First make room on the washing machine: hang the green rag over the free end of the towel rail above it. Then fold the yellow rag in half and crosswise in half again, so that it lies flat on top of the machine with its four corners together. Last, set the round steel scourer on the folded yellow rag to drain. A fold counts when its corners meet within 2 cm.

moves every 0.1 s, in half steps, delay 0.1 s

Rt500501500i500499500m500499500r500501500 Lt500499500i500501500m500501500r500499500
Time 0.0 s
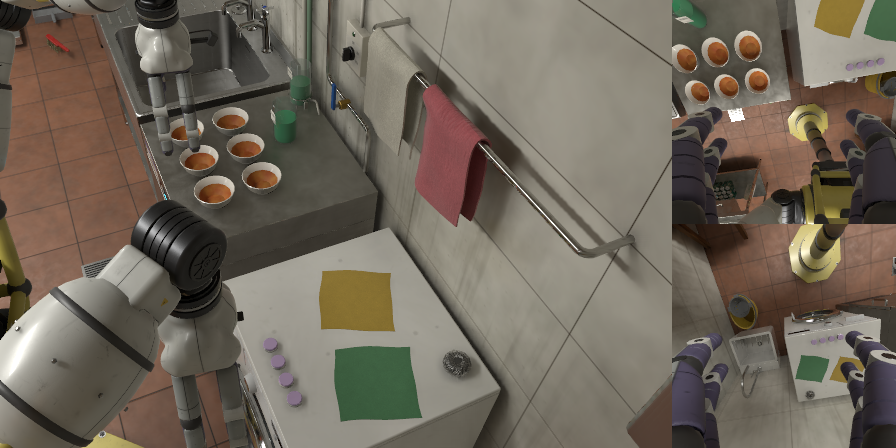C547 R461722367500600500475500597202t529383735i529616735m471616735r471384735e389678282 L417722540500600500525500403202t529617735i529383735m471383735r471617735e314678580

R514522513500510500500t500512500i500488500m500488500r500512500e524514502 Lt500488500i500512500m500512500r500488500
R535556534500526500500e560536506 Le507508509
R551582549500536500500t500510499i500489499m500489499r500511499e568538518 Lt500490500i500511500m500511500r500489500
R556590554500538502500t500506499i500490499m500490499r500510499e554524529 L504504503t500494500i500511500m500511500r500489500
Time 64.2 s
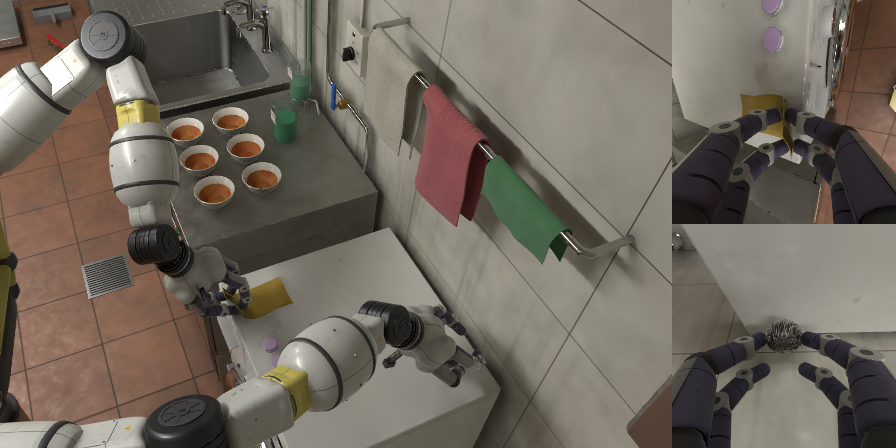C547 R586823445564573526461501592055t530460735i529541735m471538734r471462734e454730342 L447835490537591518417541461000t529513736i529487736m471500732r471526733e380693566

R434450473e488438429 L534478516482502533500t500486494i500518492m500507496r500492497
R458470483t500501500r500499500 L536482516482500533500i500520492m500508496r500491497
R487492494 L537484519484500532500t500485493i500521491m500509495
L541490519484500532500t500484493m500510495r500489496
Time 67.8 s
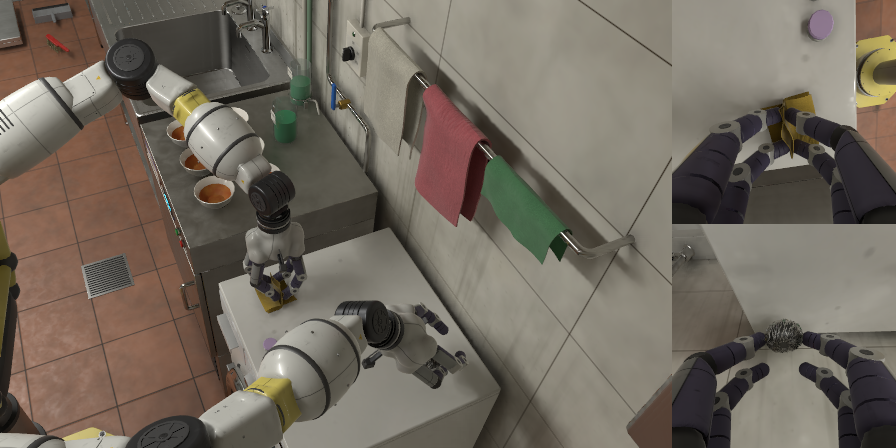C547 R577816442562574527460500592057t530459735i529542735m471539734r471461734e452722332 L475840504502600494403500476000t530513736i529487736m471500732r471525733e385720578

L503512505500504500500
L503510505
L501510504500502500500
Lt500471485m500529483r500469487
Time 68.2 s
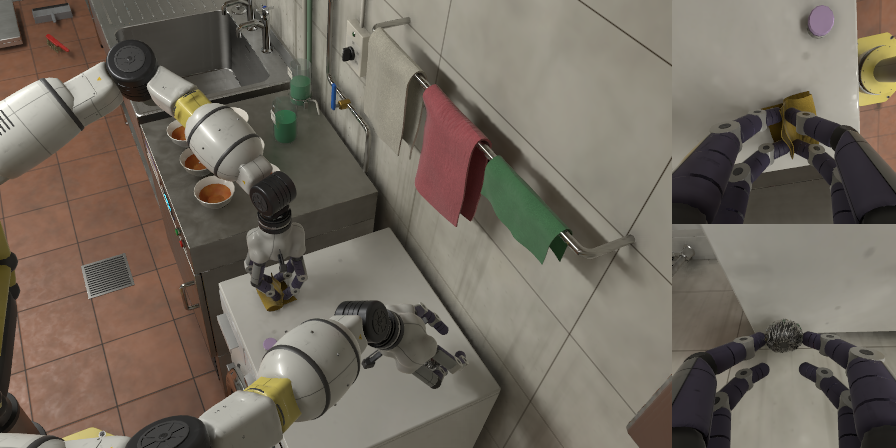C547 R577816442562574527460500592057t530459735i529542735m471539734r471461734e452722332 L475841505501600494403500478000t530512736i529487736m471500731r471525733e385721578

L502508502502498500500t500482490i500528485m500515490r500477491
L504508503502494500500t500503496i500502494m500489499r500494498
L503508505502492500500t500517499i500483499m500470503r500505502
L503506505502492500500t500520500i500479500m500468504r500509503
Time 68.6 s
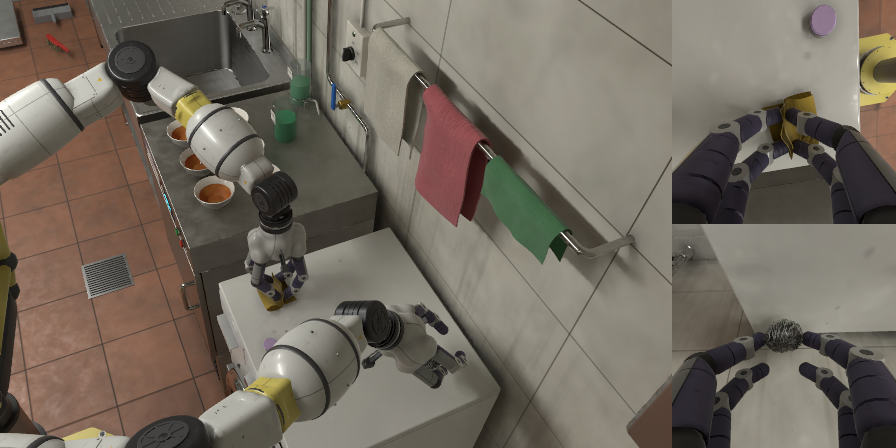C547 R577816442562574527460500592057t530459735i529542735m471539734r471461734e452722332 L476842505501600494403499475002t530515733i529487733m471494731r471522731e386722578

L504502503504492499500i500480502r500510503
L504500501504494499500t500510501i500492500m500490501r500507501e504488489
L502502500504494501500i500499500m500499500r500504501
L504502503502492500500m500502500r500500501
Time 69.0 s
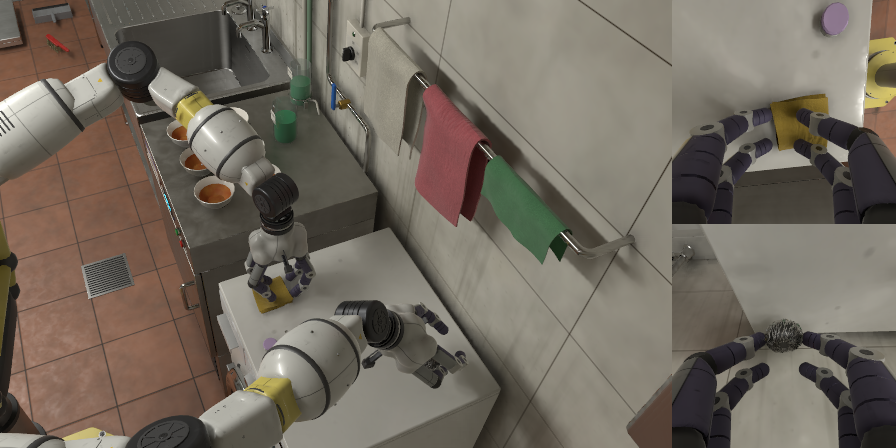C547 R577816442562574527460500592057t530459735i529542735m471539734r471461734e452722332 L477842506501600497405500470042t530534734i529467734m471467735r471531734e387720576

L504502503502492500500t500495499i500508498m500509498r500491498
L504502503502494500500t500488497i500516495m500517495r500483495
L504502501504494501500t500483495i500521493m500521492r500478492
L506502503504492501500t500503502i500493502m500493502r500508502
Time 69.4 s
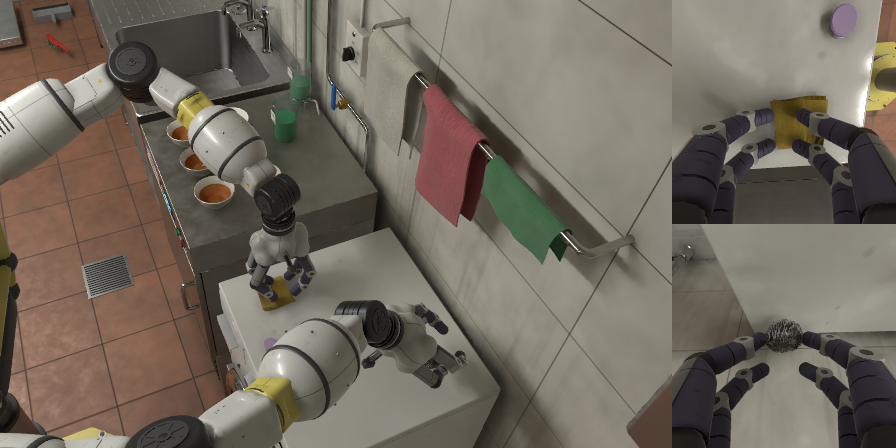C547 R577816442562574527460500592057t530459735i529542735m471539734r471461734e452722332 L477842507500600498406499465022t530526732i529478731m471479731r471520731e387720574

L506500503502492500500t500510504i500486505
L502496502502494500500m500485505r500516505
L496480499502496500500t500506502
L488460498t500504501
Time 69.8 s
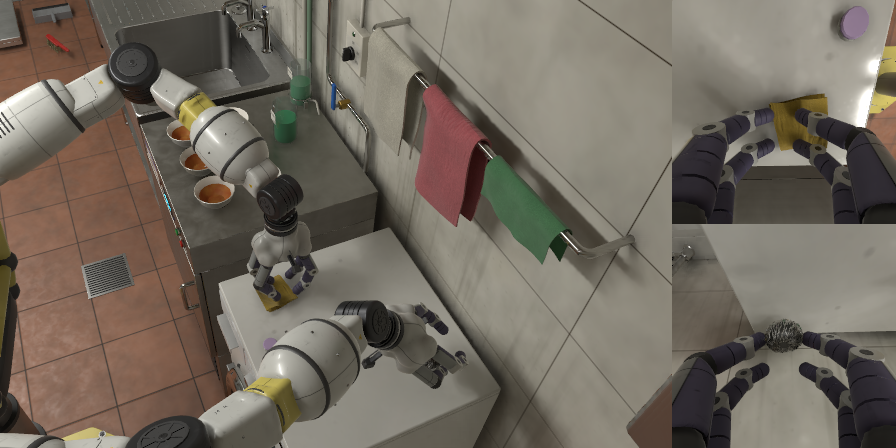C547 R577816442562574527460500592057t530459735i529542735m471539734r471461734e452722332 L478842507500600499408499460036t530531734i529470734m471470734r471530734e388719573

L468436499t500501500e473454516
L451424502t500499499e461444524
L463448502t500498499
hold
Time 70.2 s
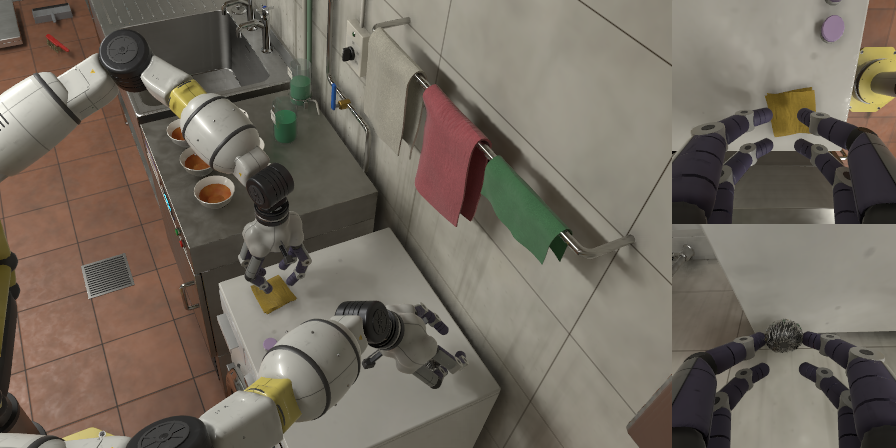C547 R577816442562573527460500592057t530459735i529542735m471539734r471461734e452722332 L471828507501600500409501459039t530533735i529468735m471469734r471531735e381709577

L500504500
R502502500
hold
hold
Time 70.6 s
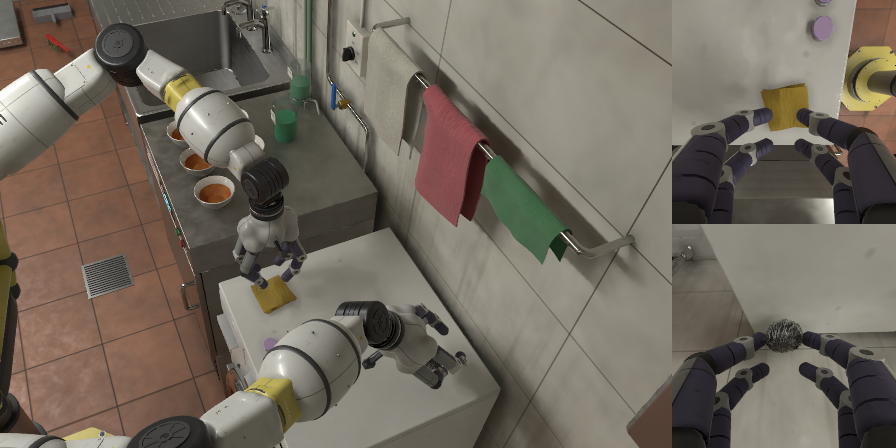C547 R577817442562574527460500592057t530459735i529542735m471539734r471461734e452722332 L470828507500600500409500460039t530532734i529468735m471469734r471531735e381710577

hold
L500500500
hold
hold
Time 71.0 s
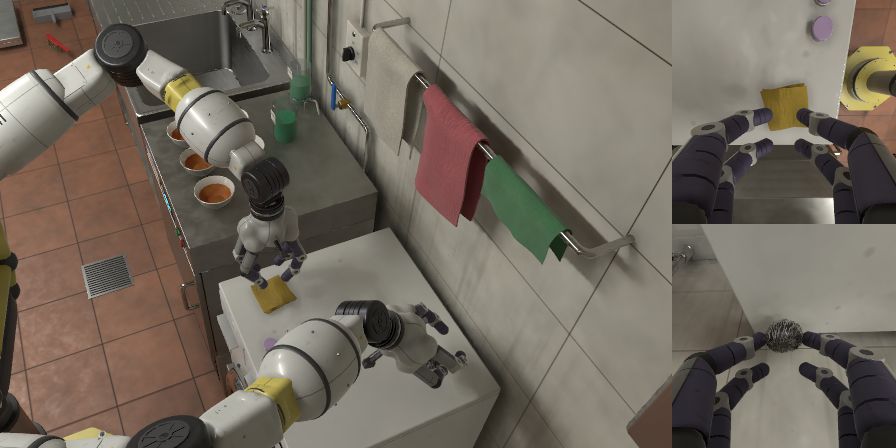C547 R577816442562574527460500592057t530459735i529542735m471539734r471461734e452722332 L470827507500600500409500459039t530532734i529468735m471469734r471531735e381709577

hold
hold
R464500520 L485468526
R426498542 L473434554
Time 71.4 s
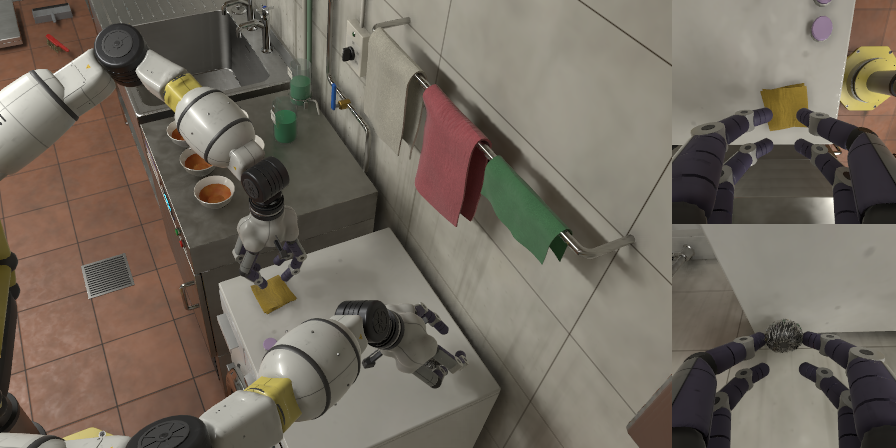C547 R576816442562574527460500592057t530459735i529542735m471539734r471461734e452721332 L470827508499600500409500460039t530532734i529468735m471469734r471531735e380708579

R407496555e493474505 L466416569e439462550
R407496557e497490506 L464418569e437464548
R414502552 L467426563e440472543
R414504550500500502500 L463428561e443476539
